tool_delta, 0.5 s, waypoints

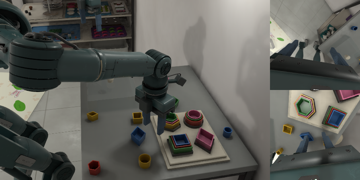R 54 537 572, 1 100 -1, 67 -1 -74, 46. L -190 424 1082, 0 100 0, 65 0 -76, 110. Base. Camera 612, 0 58 81, 100 0 0

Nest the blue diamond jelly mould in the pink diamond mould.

R478457524500500465500 L500500500 B500500500
